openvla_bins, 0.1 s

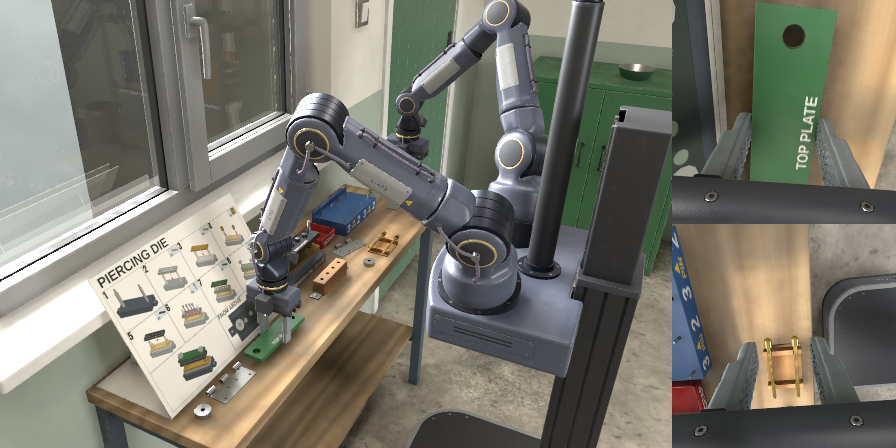R 194 -127 1734, -1 89 47, 89 22 -40, 40. L -133 237 1345, -1 89 46, 87 23 -43, 48. Base. Camera 862, 1 -89 -46

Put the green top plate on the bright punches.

128 128 128 128 128 128 93 129 110 122 128 128 128 87 128 128 128
